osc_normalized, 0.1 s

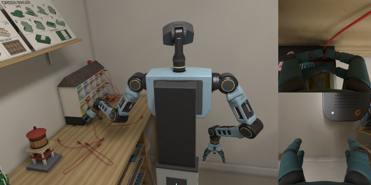R 265 -200 657, 0 0 -100, 0 100 0, 112, tips 19 -66 131, 19 66 131, -19 66 131, -19 -66 131. L 300 762 875, 3 69 -72, -100 3 0, 2, tips 19 8 109, 19 -10 109, -19 -5 108, -19 5 107. Base. Camera -1065 -129 1681, 89 28 -36, 27 -96 -8

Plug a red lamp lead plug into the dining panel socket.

[0.000, 0.000, 0.000, 0.000, 0.000, 0.000, -1.00, 0.000, 0.000, 0.000, 0.000, 0.000, 0.000, 0.000, 0.000, 0.000, 0.000, 0.000, 0.000, -0.002, 0.003, 0.006, 0.069, -0.001, 0.001, 1.00, 0.000, -0.006, -0.009, 0.000, 0.006, -0.016, 0.000, 0.007, -0.013, 0.000, -0.010, -0.013, 0.000, 0.000, 0.000]
